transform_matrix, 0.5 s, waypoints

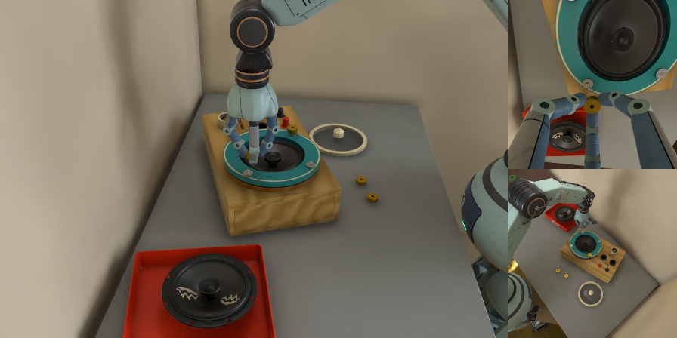R 541 166 174, -1 0 -100, -99 16 1, 19, tips 0 -17 146, 15 9 146, -15 9 146. Base. Camera 318 918 688, 23 -78 -58, -96 -28 1
matrix: -0.164 -0.986 -0.007 0.541 -0.986 0.164 0.002 0.166 -0.001 0.007 -1.000 0.174; gripper: 0.019; thumb: 0.000 -0.017 0.146; index: 0.015 0.009 0.146; middle: -0.015 0.009 0.146
base: 0.000 0.000 0.000

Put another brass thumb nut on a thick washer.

matrix: -0.034 -0.999 0.003 0.553 -0.999 0.034 -0.003 0.159 0.003 -0.003 -1.000 0.173; gripper: 0.004; thumb: 0.000 -0.008 0.142; index: 0.005 0.001 0.141; middle: -0.004 0.003 0.140
